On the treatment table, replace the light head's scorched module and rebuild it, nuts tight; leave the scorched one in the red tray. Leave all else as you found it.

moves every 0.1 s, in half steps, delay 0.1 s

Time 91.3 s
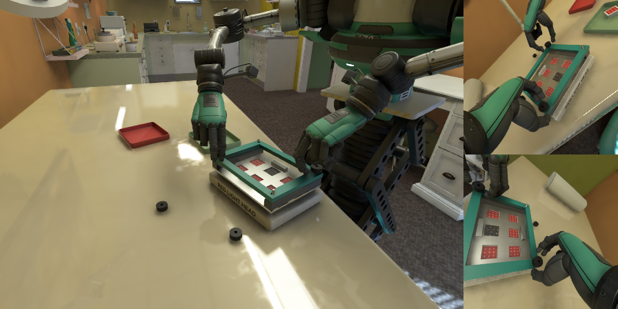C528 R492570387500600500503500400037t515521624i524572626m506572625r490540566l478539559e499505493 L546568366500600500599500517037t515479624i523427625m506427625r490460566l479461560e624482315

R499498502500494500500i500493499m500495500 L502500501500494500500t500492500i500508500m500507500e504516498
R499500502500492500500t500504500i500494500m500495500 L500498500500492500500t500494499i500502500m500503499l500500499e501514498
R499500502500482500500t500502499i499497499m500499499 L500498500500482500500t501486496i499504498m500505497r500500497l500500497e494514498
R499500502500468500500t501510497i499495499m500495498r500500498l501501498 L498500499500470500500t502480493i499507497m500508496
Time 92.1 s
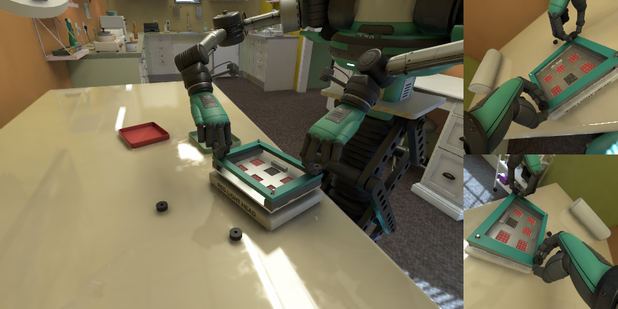C528 R492570388500600500553501415018t516531624i524563625m506563624r490540563l479540557e498507487 L547568366500600501578499562016t515469623i523437624m506438624r490460561l479460556e616490316

R496498499500394500500t500520493i498488496r500500497l500500498 L493500495498394499500t503476492r500499497l500500498e406530539
R496498499502402501500t500521493i498486496m500489496r500500497l500500498 L493500495498392499500l500500498e410508545
R496498499500412503500r500500497l500501498 L496502495498394499500t504475491r500499497l500499498e413472551
R496500499500420503500 L497502493497394498500e424452552
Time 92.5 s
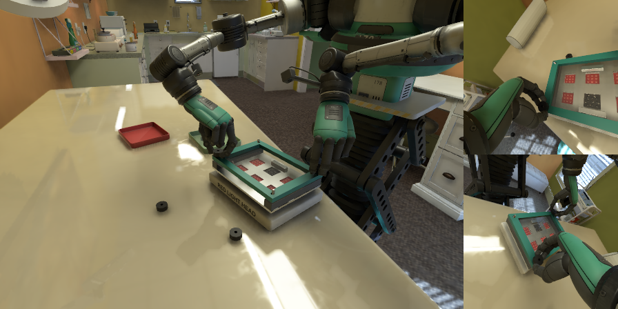C528 R492569387500600499596500474017t516531623i524563625m506563625r490540560l479540554e499509467 L547568367500600501513499599016t513470624i523439624m505440624r490459558l479460553e596493324

R496500499502426501500m500488495r500501498l500501498 L496502492497392498500e442452548
R496500499503428502500 L496502492498392499500t506475491i499507498r500499499l500499499e464488531
R494500498502428504500 L496502492498392499500e486526510
R494500498502428504500i498488496r500501499l500501499 L497502493498394499500
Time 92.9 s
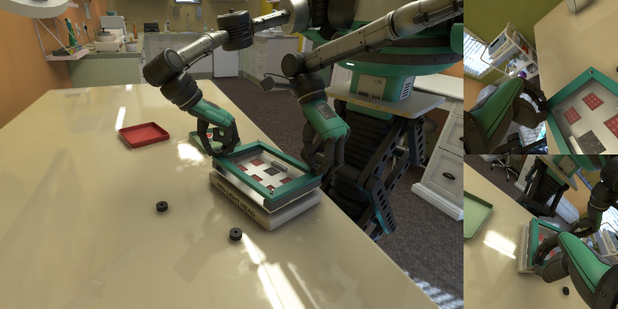C528 R492570387501600499596499528016t514531624i524562625m507563625r490541558l478541552e503506450 L546568367500600500440499580016t512470624i524438624m505439624r490458557l478459552e584486333

R493500500502428504500 L497502493498394499500i498508498r500499499
R494500501502428504500t503519493i497489496r499501499 L499502492500392500500
R494500501502430504500 L499502492500392500500
R493500500502430504500e509474480 L500504493498392499500
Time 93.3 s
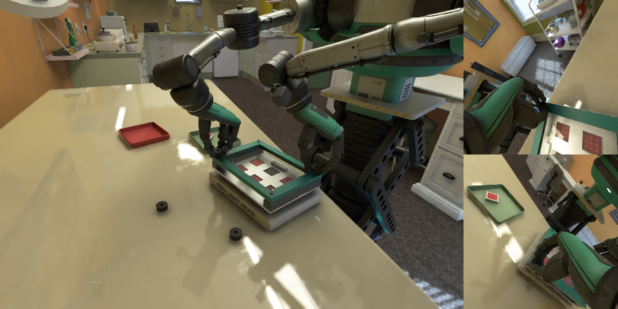C528 R492569387501600499568500573017t514531624i524561625m507563625r490542557l478542551e507505441 L546567367500600501401500514016t513469624i523438625m505439624r490457556l478458551e585493331

R493500500500428503500t504521493r500501499 L499504494498392499500
R494500501500428503500 L500504493500394500500
R494500501500428503500 L501504496500394500500t507477491i499510496
R494500501500426503500 L501504496500392500500e576500461
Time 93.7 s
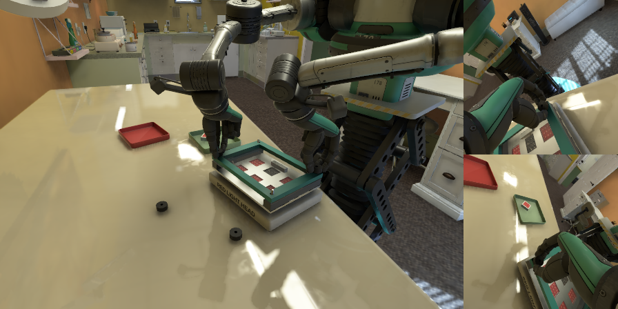C528 R492569387501600499522500598017t514530624i523561625m507562625r490543556l478542551e508500438 L546567367500600500420500440016t513468623i523437625m505438624r490457556l478458551e594497325

R494502501500420503500 L502502497500392500500
R494502501500410503500 L502502497500394500500
R494502501500400503500 L501502498500394500500
R494502501500392503500 L503502500500392500500
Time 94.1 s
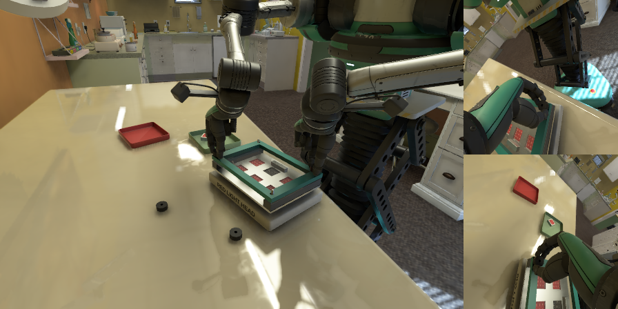C528 R492569387501600500460501592017t514530624i523561625m507562624r490543556l478542551e506495442 L546567366500600500485500401016t515468623i523436625m505438624r490457556l478458551e611497318

R495502504499392502500 L503502500500396500500
R495502504499396502500 L502500501500402500500t504478492i499512496m500510496
R496502502499400502500 L500500503500412500500e558474494
R496502502499396502500t503523492i499491497m499492496 L500500503502432501500
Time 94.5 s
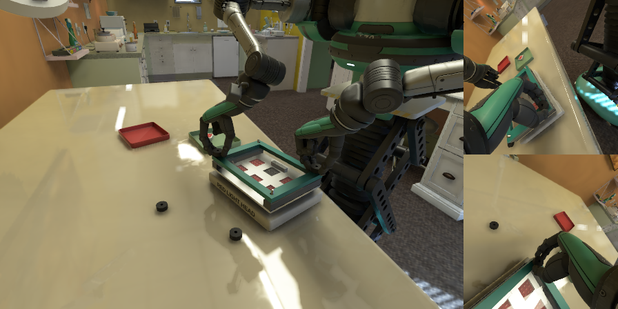C528 R492569387501600500407500537017t515529624i523560625m507561624r490543556l478542551e501487452 L546568366501600499556499417015t516468623i524436625m505438624r490457556l478458551e628494314

R496502502500390500500 L500498503502452501500
R498502503500388500500 L499498504502474501500
R498502503497396500500
R498502503497420500500t502524492m500492497
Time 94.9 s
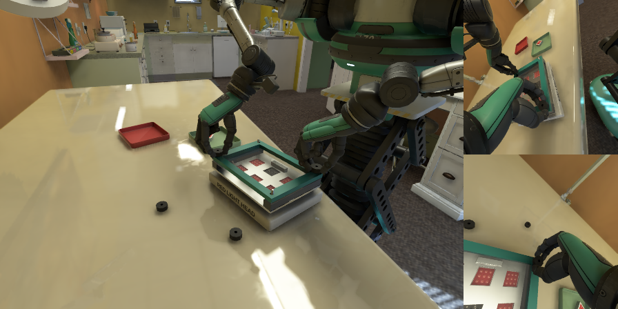C528 R492569387500600501408501460016t517529624i524560625m506560624r490543556l478542551e497481469 L546568365500600500578500437016t516469624i524437624m505439624r490457556l478458551e634492314

R498502503497446500500
R498502503498472499500t500524491i498490496
Lt503477492i498511497
Rt499523492
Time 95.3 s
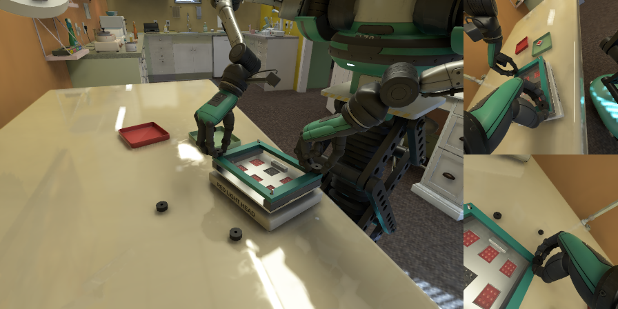C528 R491569387500600501427500432017t517530624i524561625m506561624r490543556l478542551e497480478 L546568365500600500578500437015t516469624i524437624m505439624r490457556l478458551e634492314

hold
Rt499516495i499492498m500494498 Lt502484495i499508498m500506498
R498500503500504500500t500505499i500498500m500498500 Lt501495498i500502499m500502499
R498498503500506500500t500499500i500501500m500501500 L500498503t500501500i500499500m500499500
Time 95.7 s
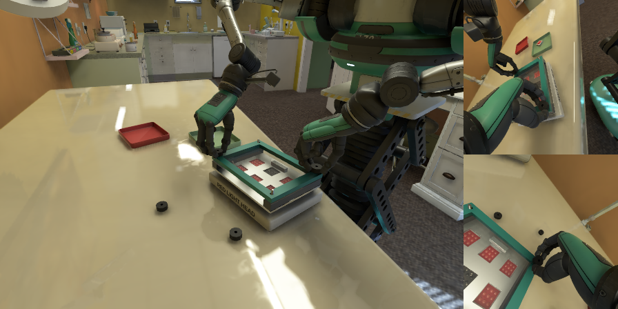C528 R491569387500600500427500432017t517529624i524562625m506561624r490543556l478542551e497480479 L546568366500600500578500437016t515469624i524437625m505439624r490457556l478458551e634492314

R499498502500508500500t500499500i500501500 L500496503t500501500i500498500m500499500
R499498502500512500500t500499499i499502499m500502499 Lt500501500i500498500m500498500
R500496503499524502500t500499500i500502500m500503500 L499494502t501502500i500497500m500498500
R502496501497544500500t499495500i500507500m500507501r500499502l500499501 Lt501506500i500494500m500493500r500501502l500501501
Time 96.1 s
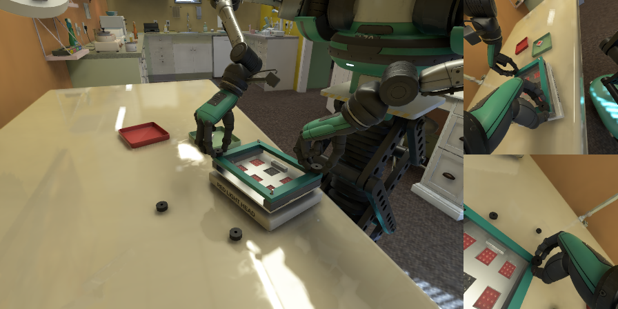C528 R491569387500600501422500438022t518526624i524564625m506563624r490543556l478542551e497480478 L546567366500600500578500437021t515472624i524434625m505437624r490457556l478458551e634492314

R501498498498572499500t498493500i500509500m500508501r500499504l500498503 L500496500t500508500i500494500m500492500r500501504l501502503
R500500497501596498500t498495500m500507501l501498506 L500498500498504499500l501503504
R498500499502608501500i500503500r500499506l500499504 L501500498500520500500t500503500m501496500r500501506l501501505
R500500500502610501500t499500500m500502500l500500503 L501502498500538500500m501498501
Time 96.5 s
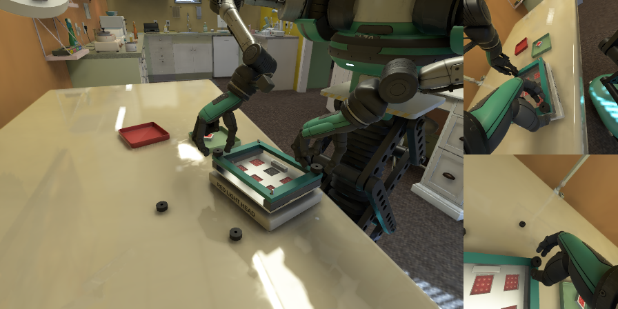C528 R491568387501600500400501491037t516521624i524573625m506571625r490541560l478540555e497483468 L546566366500600500576500435036t515479624i524428625m505429624r490459560l479461555e634491314

R501498498500606500500r500499505l500500502 L500502497498564499500r500500504l500500502
R501498498500602500500r500500502e523528428 L500502497498584499500r500500502l500500502
R498500499500604500500r500500502l501500502 L498500499502598501500r500500502
R498500499500608500500e528518439 L500500500502604501500l500500502
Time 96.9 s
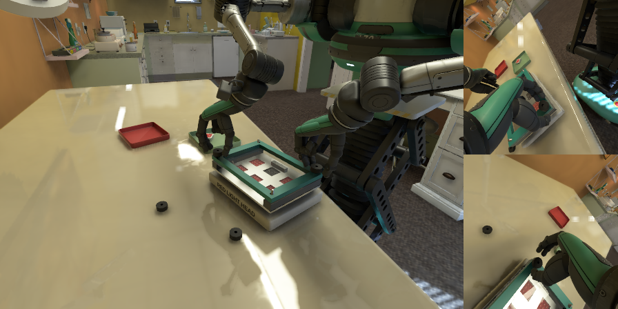C528 R491568387500600499423500564037t515521624i524573625m506572625r490540565l478540558e501489451 L546567366500600499534499406037t515480624i524428625m506427625r490459564l479461558e627493314

R500500500501604498500 L500500500500606500500
R500498500500596500500l500499501 L498500499500606500500r500500501
R499500502500586500500 L498502499500606500500
R497498500500578500500 L498500499498608499500
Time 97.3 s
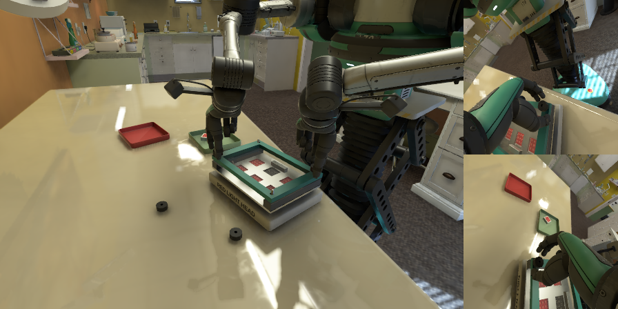C528 R491568387500600500488500599037t515521624i524573625m506572625r490540566l479539559e506495441 L546567366499600501458501409037t515480624i524428625m506427625r490459566l478461559e609496318

R500498500500572500500 L498500499497608500500e418490540
R500500500500570500500 L500500497497606500500
R500500500499570502500 L500500497497606500500
R500500500499570502500 L498500499497606500500
